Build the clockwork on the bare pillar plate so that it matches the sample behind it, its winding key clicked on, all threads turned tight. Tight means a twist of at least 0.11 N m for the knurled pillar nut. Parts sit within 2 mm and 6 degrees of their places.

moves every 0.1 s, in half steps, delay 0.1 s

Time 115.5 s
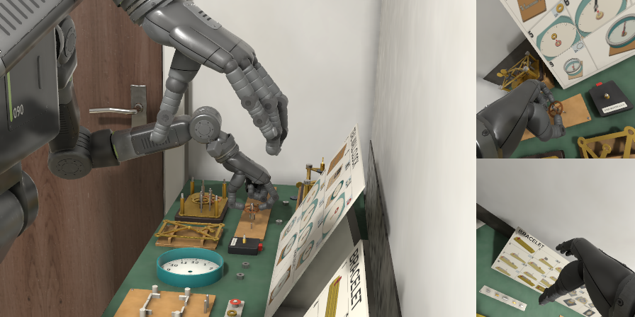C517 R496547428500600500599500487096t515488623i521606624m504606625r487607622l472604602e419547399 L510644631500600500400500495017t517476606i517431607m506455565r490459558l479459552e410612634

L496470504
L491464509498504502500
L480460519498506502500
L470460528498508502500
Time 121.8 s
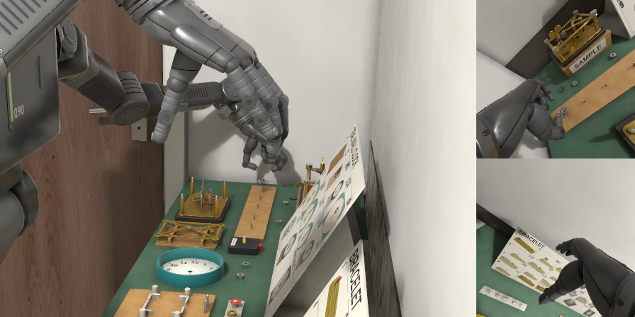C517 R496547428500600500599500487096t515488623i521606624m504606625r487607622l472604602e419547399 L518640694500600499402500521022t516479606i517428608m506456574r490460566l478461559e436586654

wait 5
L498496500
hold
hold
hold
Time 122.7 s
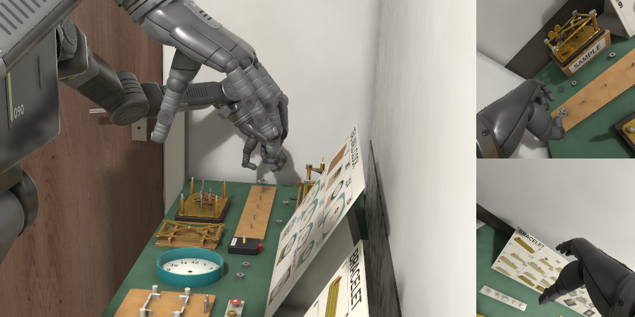C517 R496547428500600500599500487096t515488623i521606624m504606625r487607622l472604602e419547399 L518640694500600500402500521022t516479606i517428608m506456574r490460566l478461559e436586654

L498510500
L498524500
L498534500
L500534500502500500500
L500528498
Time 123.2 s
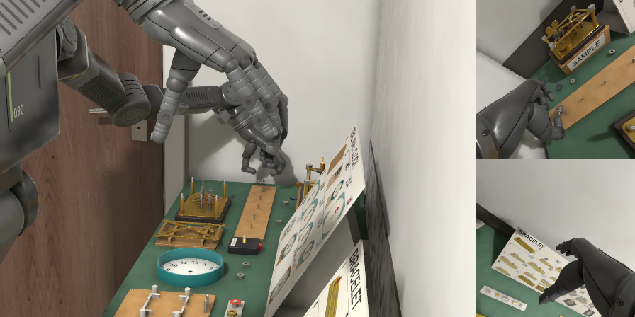C517 R496547428500600500599500487096t515488623i521606624m504606625r487607622l472604602e419547399 L517645694500600499402500521022t516479606i517428608m506456574r490460566l478461559e438587652

L500520498
hold
hold
hold
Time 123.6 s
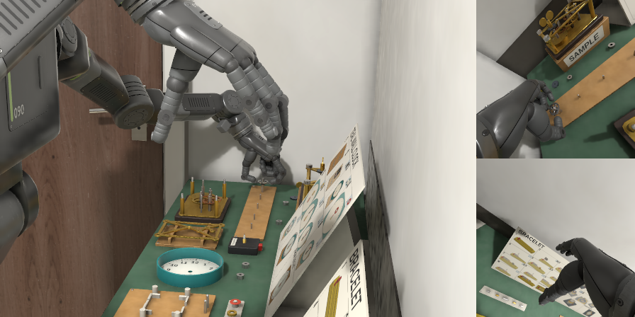C517 R496547428500600500599500487096t515488623i521606624m504606625r487607622l472604602e419547399 L518649694500600500402500521022t516479606i517428608m506456574r490460566l478461559e439587652

L498498500t501497500i500503500
Lt501495500i500505500
hold
Li501505500
L500498498t500498500i500505500
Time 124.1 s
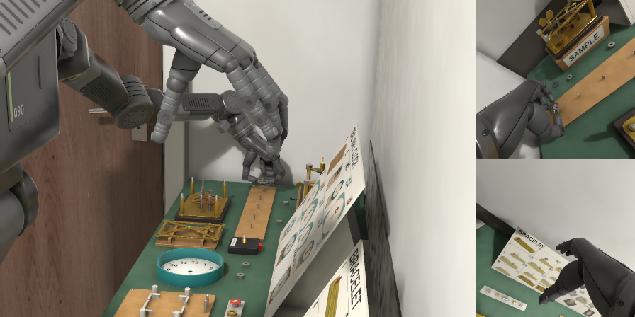C517 R496547428500600500599500487096t515488623i521606624m504606625r487607622l472604602e419547399 L517649694500600500402500521015t517474606i517432608m506456574r490460566l478461559e439587652

Li500505500
Li500499500
Lt500500499i500502499m500500499
Lt501498499i501503498m500500497r500500497l501499498
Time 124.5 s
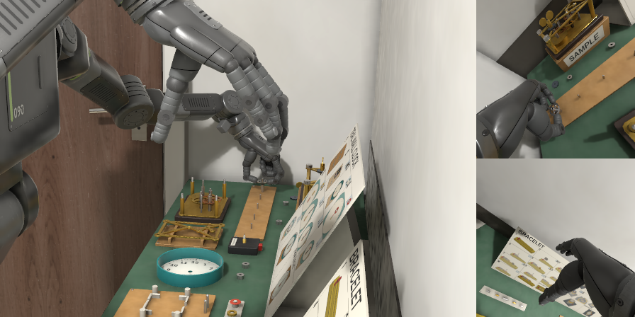C517 R496547428500600500599500487096t515488623i521606624m504606625r487607622l472604602e419547399 L518649694500600500402500521013t517474606i517434608m506456574r490460566l478461559e439587652

Li501504498
Lt501497499i501505498m500500497r500500497l501499497
L498496500t500497499m500500497r500500497l500500498
L498492500i500504499m500500497l500500498
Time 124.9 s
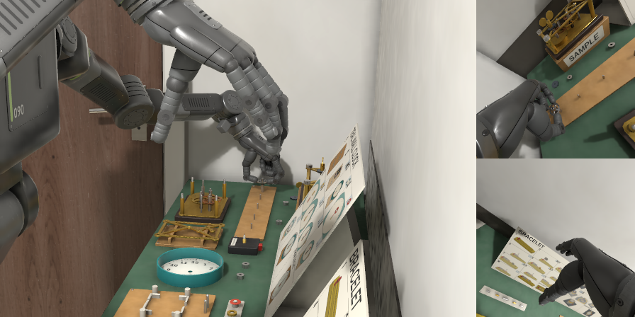C517 R496547428500600500599500487096t515488623i521606624m504606625r487607622l472604602e419547399 L517649694500600500402500521011t518472606i518436607m506456571r490460563l479460557e439587652

L500488500m500500497r500500497l500500498
L500484500m500500497l500499498
L498478500
L498476498m500500497r500499498l500499498
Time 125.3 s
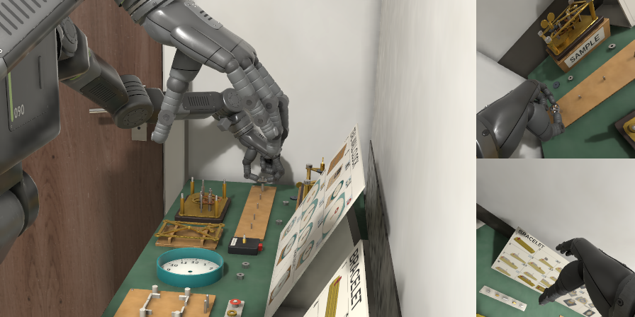C517 R496547428500600500599500487096t515488623i521606624m504606625r487607622l472604602e419547399 L518647694500600500402500521011t518472606i518436607m506456568r490460560l479460554e438587652

L498474498
L500478498
L500484498m500499499r500499499
hold
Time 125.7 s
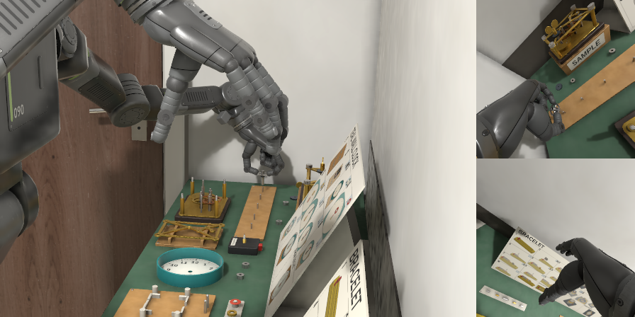C517 R496547428500600500599500487096t515488623i521606624m504606625r487607622l472604602e419547399 L517643694500600500402500521010t518472606i518436607m506456565r490459558l478459553e436586653

hold
hold
L500490498
L500480496500502500500
L501470490500504500500
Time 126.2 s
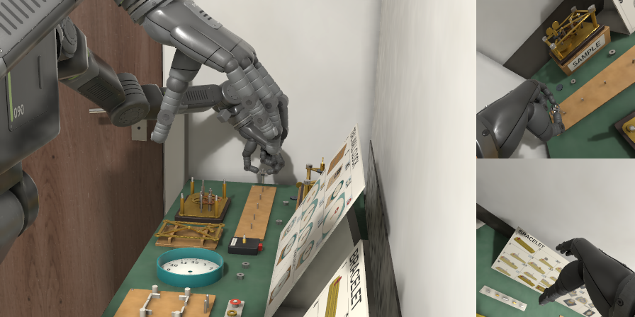C517 R496547428500600500599500487096t515488623i521606624m504606625r487607622l472604602e419547399 L518642694500600500402500521011t518472606i518436607m506455564r490458557l478459552e436586654

L504464480500506498500
L509462465500508498500
L512462449500512500500
L515466433500514500500
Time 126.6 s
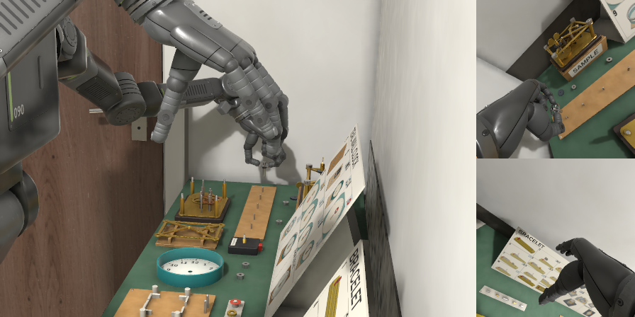C517 R496547428500600500599500487096t515488623i521606624m504606625r487607622l472604602e419547399 L518636691500600500403500525011t518472606i518436607m506455564r490458557l478459552e433586654

L516472421502518500500
L514478405502522500500
L508482396502524500500
L495488389500526500500
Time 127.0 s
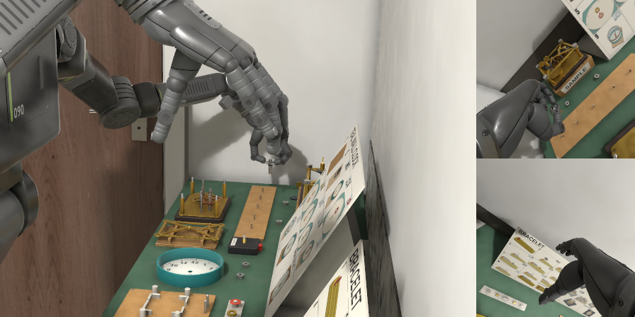C517 R496547428500600500599500487096t515488623i521606624m504606625r487607622l472604602e419547399 L522630673500600502408500538011t518472606i518436607m506455564r490458557l478459552e430590653

L478494394500528500500
L451496406500530500500
L426498424500528500500
L404498448500528500500
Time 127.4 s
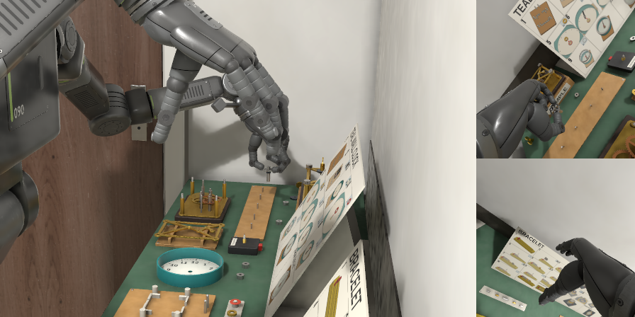C517 R496547428500600500599500487096t515488623i521606624m504606625r487607622l472604602e419547399 L516629654501600503416499555011t518472606i518436607m506455564r490458557l478459552e421594652

L392498469500526500500
L389498485500526500500e408512491
L390500493502522500500
L404502498502518500500
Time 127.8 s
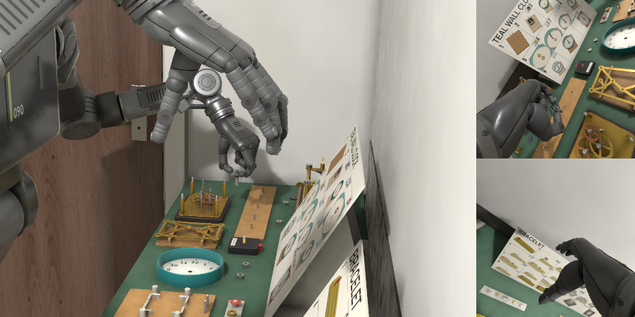C517 R496547428500600500599500487096t515488623i521606624m504606625r487607622l472604602e419547399 L495629648502600504427499569011t518472606i518436607m506455564r490458557l478459552e403596651

L422504502500514502500
L448506502500510502500
L472508502
L490506501
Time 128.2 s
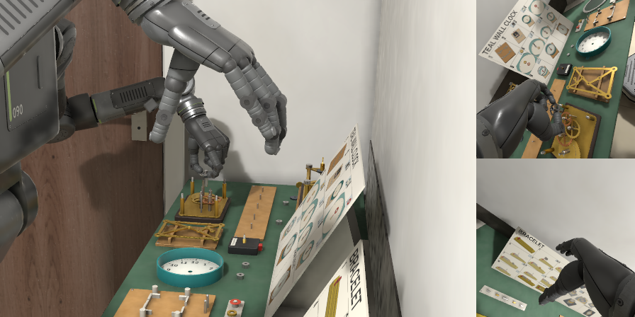C517 R496547428500600500599500487096t515488623i521606624m504606625r487607622l472604602e419547399 L481630647503600504433499575011t518472606i518436607m506455564r490458557l478459552e394597648

hold
hold
hold
hold
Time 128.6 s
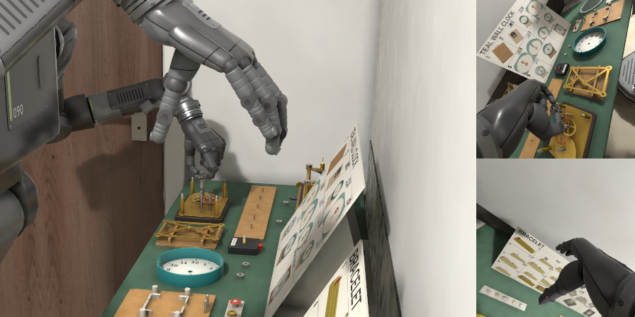C517 R496547428500600500599500487096t515488623i521606624m504606625r487607622l472604602e419547399 L481631648502600504433498575011t518472606i518436607m506455564r490458557l478459552e394597648

hold
hold
L502500500
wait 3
L502504500t499498498i501504499r499499500
L502510502498500502500
L500518502
L500522502
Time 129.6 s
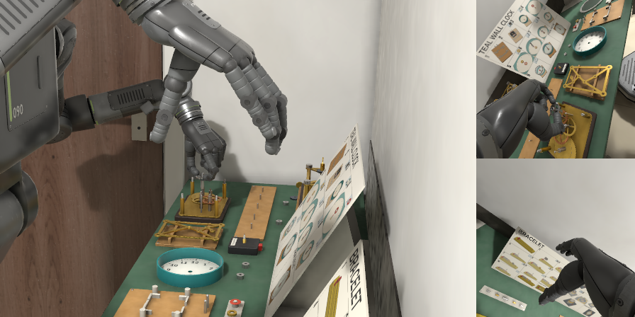C517 R496547428500600500599500487096t515488623i521606624m504606625r487607622l472604602e419547399 L481632648502600504433498575011t517471606i518435608m506455564r490458557l478459552e394597648

L500528502500500502500
L502532500
L500536500
L500538498
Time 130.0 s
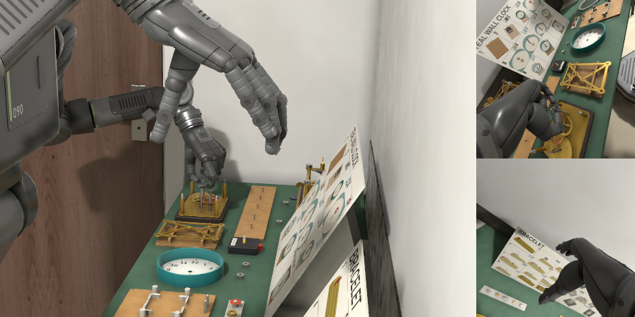C517 R496547428500600500599500487096t515488623i521606624m504606625r487607622l472604602e419547399 L481638648500600503434498575011t517471606i518435608m506455564r490458558l478459552e394598647

L502534500
L502532500500502500500
L502526500500508500500
L502518500500516500500
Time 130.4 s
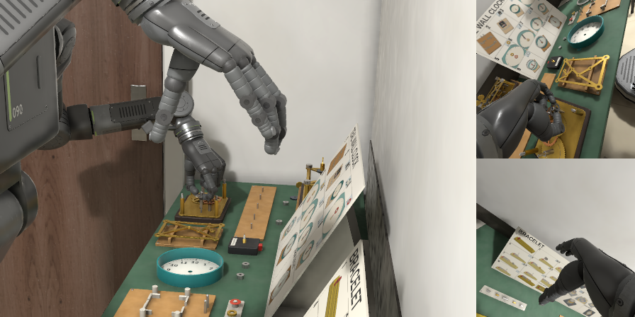C517 R496547428500600500599500488096t515488623i521606624m504606625r487607622l472604602e419547399 L480645648501600503434498575011t517471606i518436608m506455564r490458558l478459552e394600646

L502508500502522500500
L502502500500522500500
L502500500500516500500
hold
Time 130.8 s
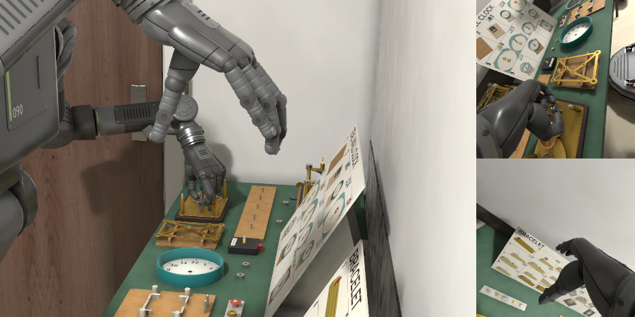C517 R496547428500600500599500487096t515488623i521606624m504606625r487607622l472604602e419547399 L480646648501600503445498583011t517471606i518436608m506455564r490458558l478459552e397599647

hold
hold
Lt499499499i500502499
L502498498t501500500i500501500
Lt500501500i500499500
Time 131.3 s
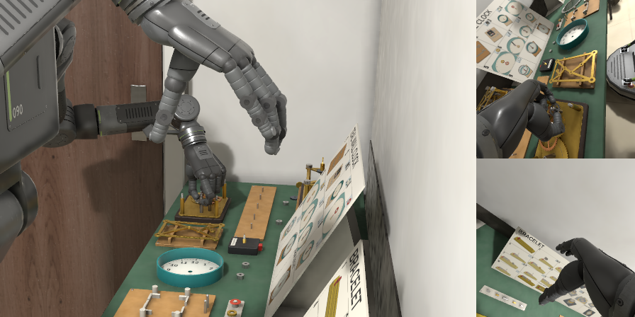C517 R496547428500600500599500487096t515488623i521606624m504606625r487607622l472604602e419547399 L480646648501600503446498584011t517472606i518436607m506455564r490458558l478459552e397599648

L502494500t500502500i500498500
L502488500t499503500i500497500
L502476500t499503500i500496500
L500466500t499503500
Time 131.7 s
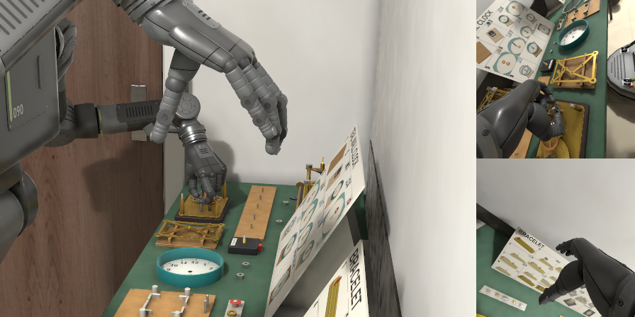C517 R496547428500600500599500487096t515488623i521606624m504606625r487607622l472604602e419547399 L481645648501600503446498584015t517474606i518433608m506455564r490458558l478459552e397598648

L500456500m500501504r500501502l500501502
L500456500i499499500m500501507r501502504l501502503
L500462498i499499500m500501507r501503504l501501505
L502478498m500500506r500501506
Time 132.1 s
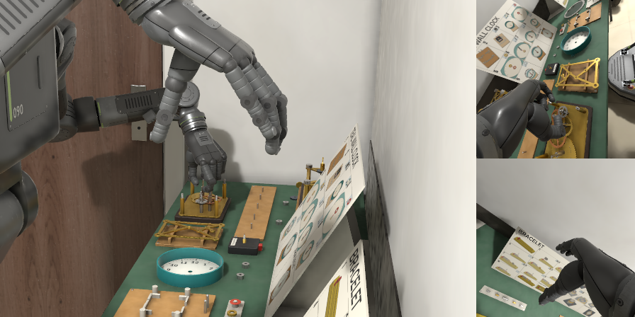C517 R496547428500600500599500487096t515488623i521606624m504606625r487607622l472604602e419547399 L481636648501600503446498584018t517477606i517431608m506456570r490460561l479461555e397596650

L502490500l500500503
hold
Lm500500501l500500502
Lr500500501
Lt500500501i500499502m500500501
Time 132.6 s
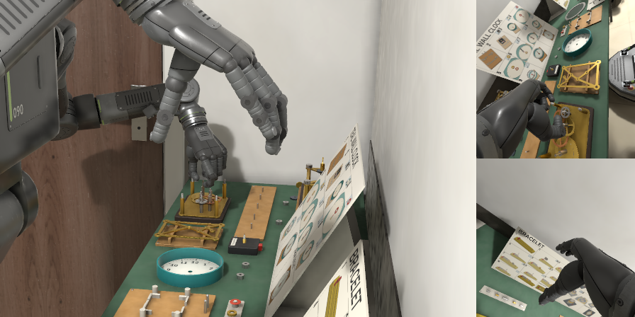C517 R496547428500600500599500487096t515488623i521606624m504606625r487607622l472604602e419547399 L481635648501600503446498584018t517477606i517430608m506456574r490460566l478461559e397595650

Lt501505509i500492511m499499512
Lt502518517i501478517m498486535
Lt499529516i504470514m499456548
Lt500529508i506474505m501442538
Lt498520501i506487500m502455517
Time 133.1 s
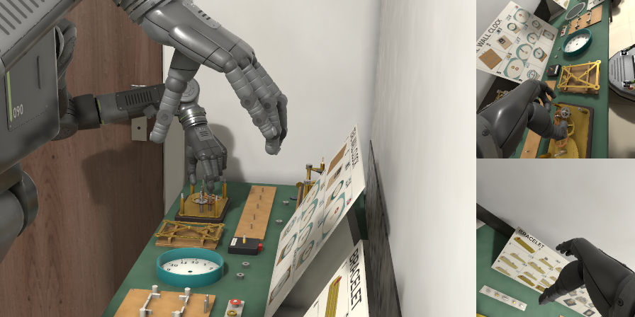C517 R496547428500600500599500487096t515488623i521606624m504606625r487607622l472604602e419547399 L481635648501600503446498584065t517498624i519403625m504433617r490460566l478461560e397595650

Lt498509499i504495499m502474502
Lm500490500
Lm500494500
L500496498500496500500t500498501i500502501m500501500
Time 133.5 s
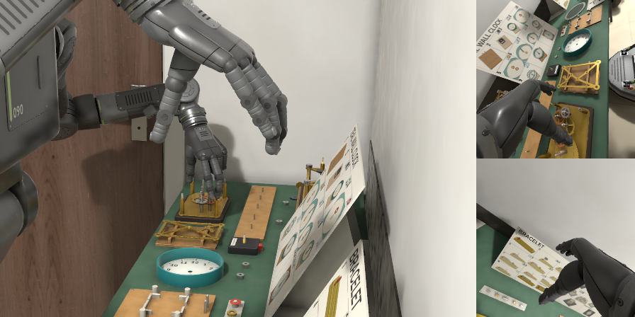C517 R496547428500600500599500487096t515488623i521606624m504606625r487607622l472604602e419547399 L481635648501600503446498584096t515512623i524395624m506395625r490460566l478461560e397595650

L500490498500488500500
L501484492500478500500
L501482486500468500500
L500484476500458498500i500501500
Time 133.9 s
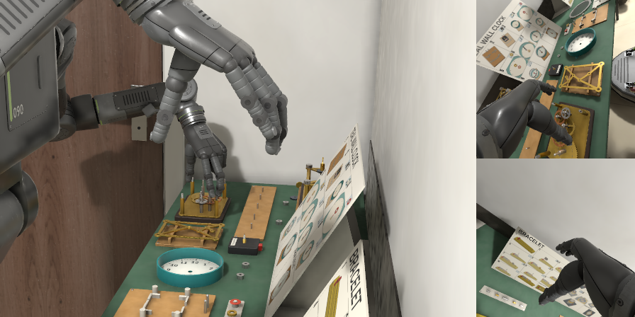C517 R496547428500600500599500487096t515488623i521606624m504606625r487607622l472604602e419547399 L481633647501600503438498579096t515510624i524397625m506397625r490460566l478461560e394597649

L500486470500448498500
L499488466500438498500
L499492466498434498500e466538445
L499496466498432498500
